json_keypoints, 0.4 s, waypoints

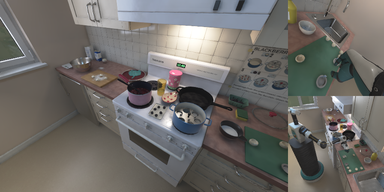R 321 -745 1078, 0 -1 -100, -37 -93 1, 9, tips 15 29 124, 16 64 125, 7 43 74, -10 40 66, -22 39 59. Base. Head 2 38. Camera 77 2 1564, 79 3 -62, 3 -100 0
{"arm": {"points": [321.0, -744.0, 1198.5, 326.1, -731.4, 1078.4, 315.2, -758.6, 1078.6], "thumb": [15.4, 29.4, 124.3], "index": [15.5, 64.4, 125.5], "middle": [6.7, 43.0, 73.8], "ring": [-9.7, 40.4, 65.8], "little": [-21.7, 39.3, 59.3]}, "base": [0.0, 0.0, 0.000], "head": [0.035, 0.664]}

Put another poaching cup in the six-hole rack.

{"arm": {"points": [322.1, -746.2, 1196.6, 327.0, -733.5, 1076.5, 316.1, -760.7, 1076.7], "thumb": [15.5, 29.4, 124.3], "index": [15.4, 64.7, 125.5], "ring": [-9.7, 40.2, 65.6], "little": [-21.5, 39.3, 59.4]}, "base": [13.2, 32.8, -0.039]}
